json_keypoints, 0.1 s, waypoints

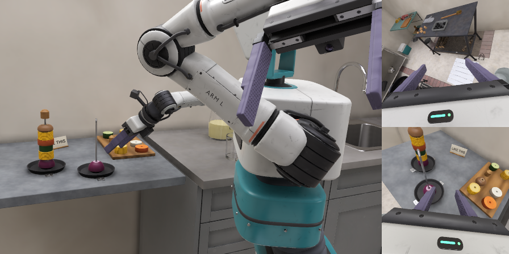R 518 -381 82, 66 -29 -69, -40 -92 0, 64. L 132 486 423, 24 72 -66, 78 -55 -31, 128. Base. Camera 243 891 494, 1 -97 -25, -100 -3 6
{"right": {"points": [439.0, -346.4, 165.7, 535.1, -342.3, 82.5, 501.4, -419.5, 82.4]}, "left": {"points": [103.0, 400.5, 502.4, 189.1, 446.0, 400.3, 74.0, 526.7, 446.6]}, "base": [0.0, 0.0, 0.000]}

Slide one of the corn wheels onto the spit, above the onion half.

{"right": {"points": [426.5, -417.1, 183.6, 520.5, -419.3, 99.9, 488.0, -488.2, 99.8]}, "left": {"points": [102.1, 401.1, 502.5, 188.2, 446.5, 400.5, 73.1, 527.3, 446.6]}, "base": [0.2, 0.1, 0.001]}
